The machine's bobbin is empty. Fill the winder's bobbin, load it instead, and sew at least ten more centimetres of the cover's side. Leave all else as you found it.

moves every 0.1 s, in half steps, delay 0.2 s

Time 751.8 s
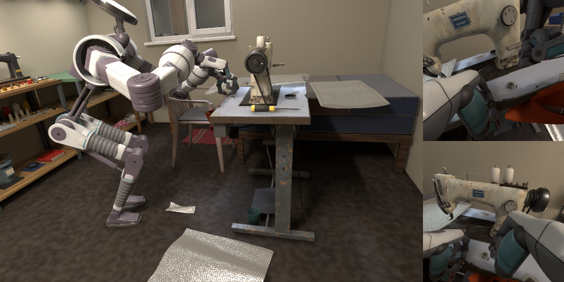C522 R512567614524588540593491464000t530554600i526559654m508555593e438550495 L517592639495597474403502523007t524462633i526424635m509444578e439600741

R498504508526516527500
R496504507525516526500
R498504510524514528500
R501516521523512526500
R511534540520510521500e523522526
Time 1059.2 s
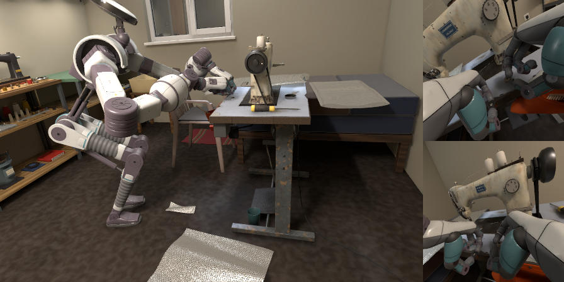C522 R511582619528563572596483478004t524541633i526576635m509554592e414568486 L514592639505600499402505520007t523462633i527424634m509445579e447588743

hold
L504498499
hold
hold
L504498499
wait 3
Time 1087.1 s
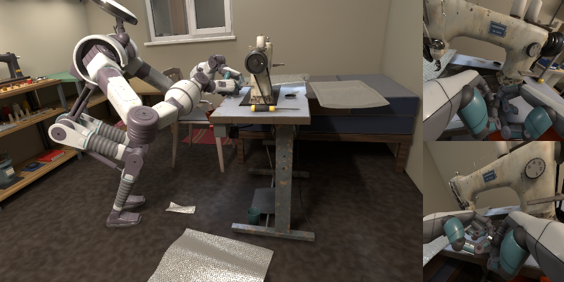C522 R522589634528563572596483478002t524542632i527575635m509554592e428582501 L524585636486570430402498518007t524461633i527424634m509445579e430606744

Rm500500496
Rt499496502i499502501m500499504
Rm500499505
Ri499502502m500500505
Ri500500501
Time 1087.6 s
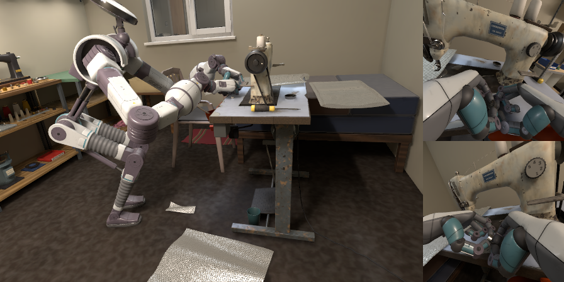C522 R523589634527563572596483478000t524546632i527573635m509554590e428582501 L524585636486570430402498518007t524461633i527424634m509445579e430606744

hold
Ri500499499
R500500500
Ri500498499
hold
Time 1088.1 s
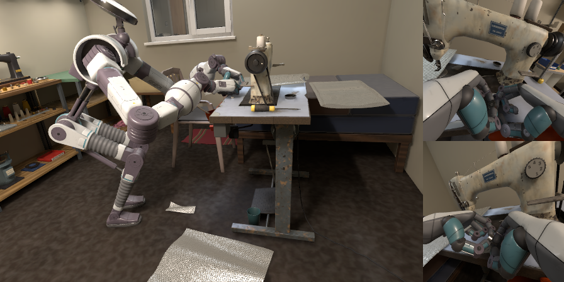C522 R523589634528563572596483478001t524543633i526575636m509554592e428582501 L524586636486570430402498518007t524461633i527424634m509445579e430606744

hold
R500500498
R502500499t501502499i501497498m500500499
R502498499t501505498i501494497m500500497
R502498499t501507497i501492496m500499496
Rm500500496
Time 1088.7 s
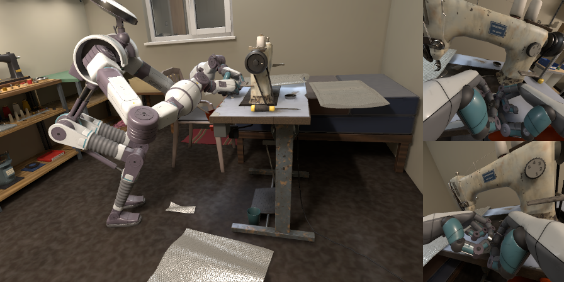C522 R523589634528563572596483478000t524544632i527573635m509554592e428582501 L524585636486570430402498518007t524461633i527424634m509445579e430606744

R500500500t500504499i501495498m500500496
Rt499496503i499502502m500500503
Rt499494503m500501506
Rt499494503i499503502
Rt500498501
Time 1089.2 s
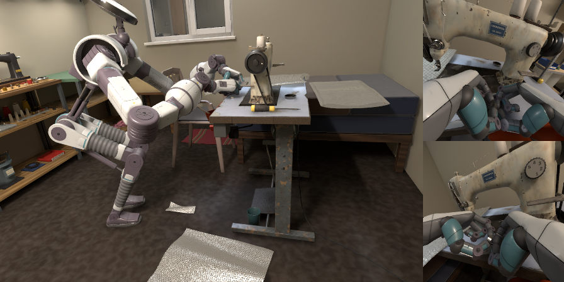C522 R523589634527563572596483478000t524548632i527571635m509553589e428582501 L524586636486570430402498518007t524461633i527424634m509445579e430606744

hold
Ri500499499
Rt500501500
Rt500504500 Li501508497
Rt500505500
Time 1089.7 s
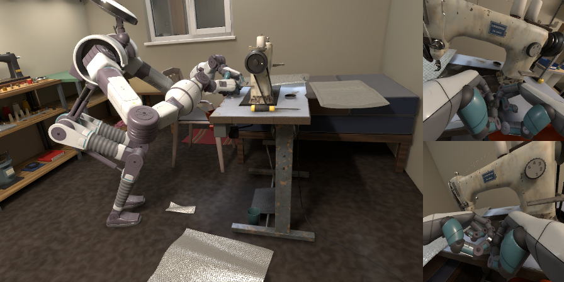C522 R523589634528563572596483478000t524545634i527573636m509555593e428582501 L524586636486570430402498518007t524461633i527424634m509445579e430606744

Rt500505500
Rt500499499i500499499
Rt501500498i501497498m500499499
Rt501502498i501495498m500499496
Ri501495498
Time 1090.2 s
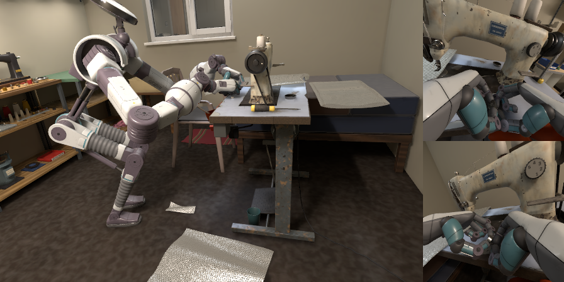C522 R523589634528563572596483478000t524548633i527572635m509555593e428582501 L524585636486570430402498518007t524461633i526423635m509445579e430606744

R500500500m500500496
Ri500498499m500500496
Rm500500496
Rm500500496
Rm500500496
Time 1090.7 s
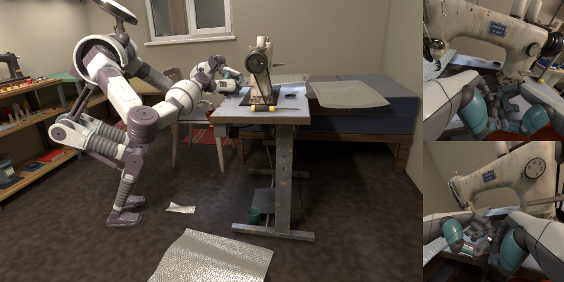C522 R523589634528563572596483478000t525550632i527570635m509554586e428582501 L524585636486570430402498518007t524461633i527423635m509445579e430606744

Rm500500496
Ri501497499m500501497
Rm500501498
Rt500502499
Rt500504499i500495498m500501499
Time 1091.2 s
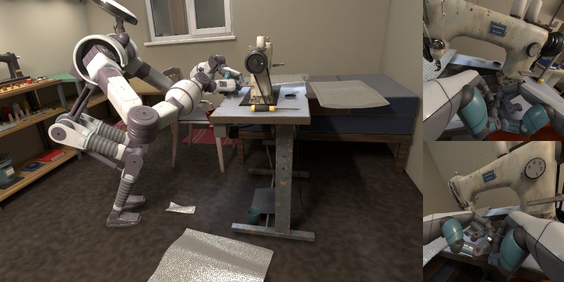C522 R523589634528563572596483478000t525550632i528570635m509555580e428582501 L524585636486570430402498518007t524461633i527423635m509445579e430606744

Rt500504498
Rt500504498i501494497
Rm500500499
Rt501504498i501494497
hold
Rt501505498
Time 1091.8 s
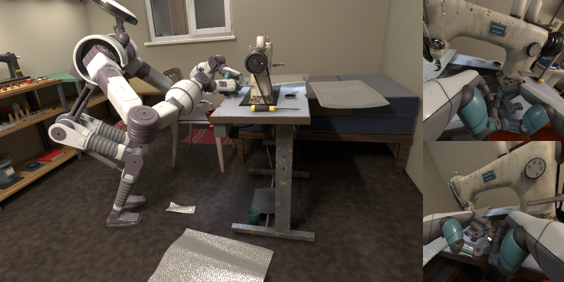C522 R523589634528563572596483478000t525551631i527569635m509556579e428582501 L524585636486570430402498518007t524461633i527423635m509445579e430606744

hold
hold
hold
Rt501507496i502491495
Rt501508496i502490495
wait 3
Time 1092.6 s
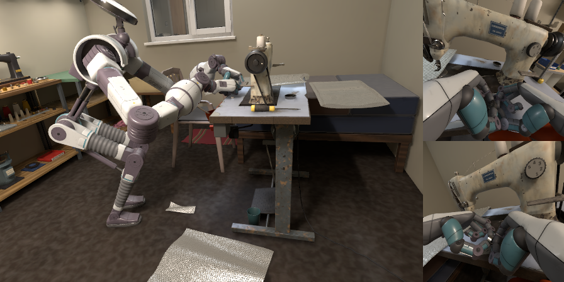C522 R523589634528563572596483478000t525552631i528569635m509556579e428582501 L524585636486570430402498518007t524461633i527423635m509445579e430606744

Ri502490494
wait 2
Lt501486495i502512494
Lt501485494i502513493
Lt502484494i503514493
hold
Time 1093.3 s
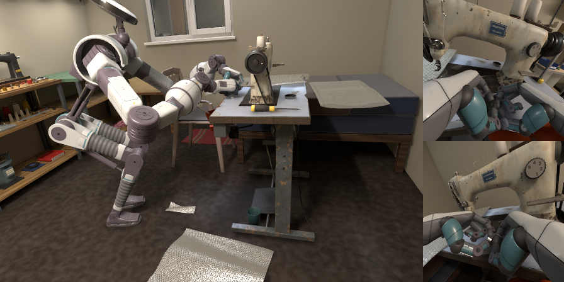C522 R523589634528563572596483478000t524552631i528569635m509556579e428582501 L524585636486570430402498518006t524461633i526424634m509445579e430606744

hold
hold
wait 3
Lt501492497i501508496
Lt500500499i500501500
Lt500501500i500499500
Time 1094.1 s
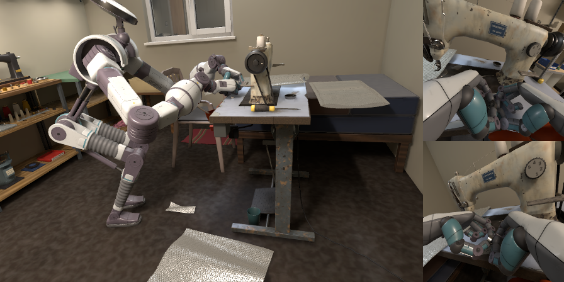C522 R523589634528563572596483478000t524552631i528569635m509556579e428582501 L524586636486570430402498518006t524461633i527423635m509445579e430606744

hold
hold
hold
hold
hold
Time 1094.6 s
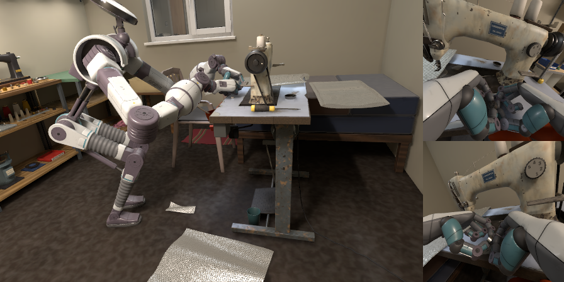C522 R523589634528563572596483478000t524552631i528569635m509556579e428582501 L524585636486570430402498518009t523463633i527422635m509445579e430606744

Lt501502500i500497500
Lt501503500i500496499
Li500497500
hold
Lt500501499
Li500501500
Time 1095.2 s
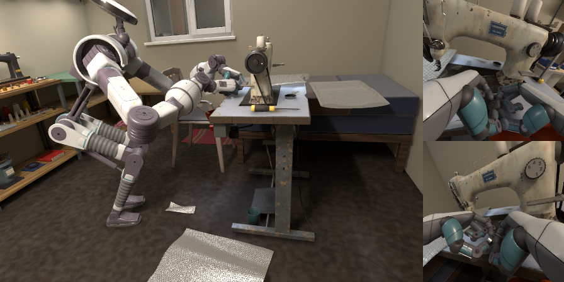C522 R523589634528563572596483478000t524552631i528568634m509556579e428582501 L524585636486570430402498518014t524466633i527418635m509445579e430606744

hold
hold
Lt500499501
hold
hold
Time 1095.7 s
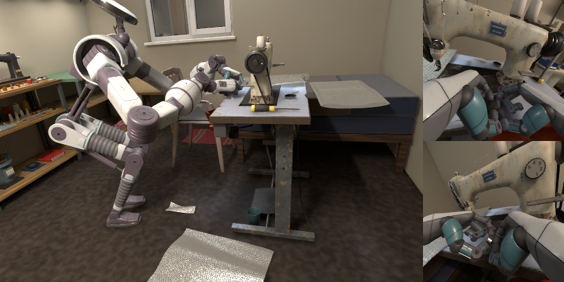C522 R523589634528563572596483478000t524552631i528568634m509556579e428582501 L524585636486570430402498518014t524467633i527419635m509445579e430606744

hold
L501498502t500499499
L502494507
L502492509
L502492509
L502494509m500500501
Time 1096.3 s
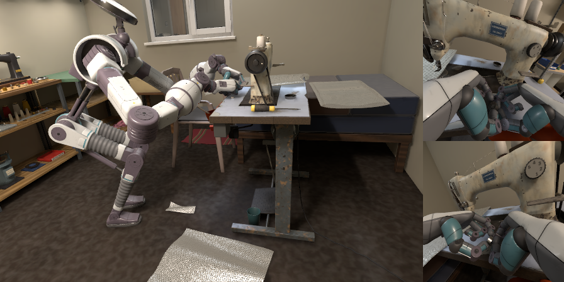C522 R523589634528563572596483478000t524552631i528568634m509556579e428582501 L525585636486570430402498518013t524466633i527419635m509445579e431606745

Rt503508497 L504494509i499499500m500501506
Lt500500501m500500507
Lm500500507
Lm500500507
Lm500501506
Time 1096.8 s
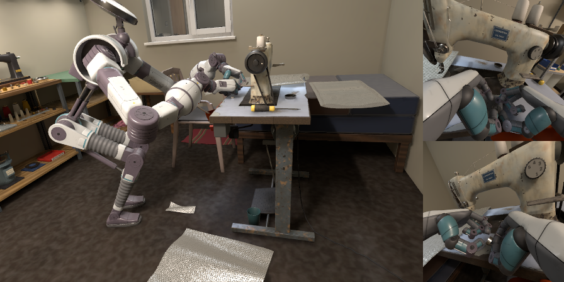C522 R523589634528563572596483478000t525552632i528568634m509556579e428582501 L525583638486570430402498518013t524465633i526418635m509445585e431605746

Lm500500504
L496500501m500500502
L491500502i499500501
L487500503
L486500505
